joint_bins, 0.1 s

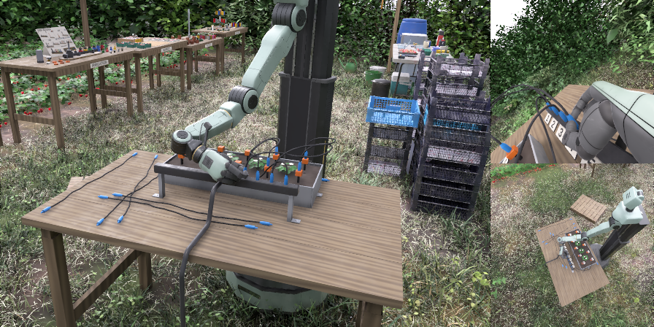R joints 5 36 43 67 -99 -31, 593 185 909, -68 58 -44, 65 76 -1, 0, tips 25 43 128, 25 66 130, 8 54 76, -13 51 67. Torso joints 685. Base. Camera 1693 988 1507, -75 -55 -38, -60 80 3

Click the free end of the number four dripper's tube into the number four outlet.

128 129 125 128 128 126 1 128 129 128 129 127 128 128 128 128 128 128 128 128 128 128 128
